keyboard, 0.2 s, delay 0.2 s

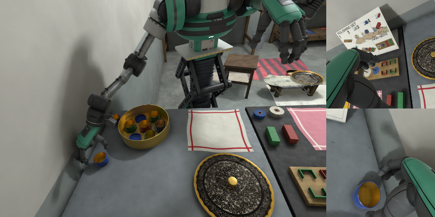R -338 529 383, 0 100 1, -70 1 -71, 72, tips 15 3 125, 24 90 126, 6 90 125, -10 40 66, -21 39 60. L 273 201 446, 0 100 0, -29 0 96, 96, tips 15 12 123, 21 -106 124, 4 -106 125, -13 -107 122, -28 -104 102. Base. Camera 586, -8 64 76, 99 12 0

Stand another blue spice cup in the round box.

R> d2 f17 s3 x9 thumb 0 2 0 index 0 -2 0 middle 0 -2 0
